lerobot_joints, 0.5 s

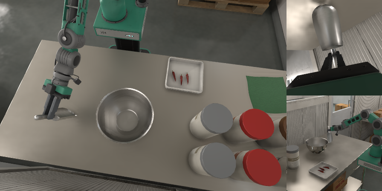R joints 7 8 45 78 9 -15 15, 752 -130 154, 87 -25 -44, 34 93 14, 18. Torso joints 526. Camera 884 292 836, -38 -5 -92, -15 99 1
{"j1.pos": 6.7, "j2.pos": 8.0, "j3.pos": 45.0, "j4.pos": 78.2, "j5.pos": 8.5, "j6.pos": -14.9, "j7.pos": 15.3, "grip.pos": 16, "t1.pos": 526.4}

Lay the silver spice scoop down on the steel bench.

{"j1.pos": 12.7, "j2.pos": 26.9, "j3.pos": 35.4, "j4.pos": 60.2, "j5.pos": -0.4, "j6.pos": 7.6, "j7.pos": 18.8, "grip.pos": 1, "t1.pos": 526.4}
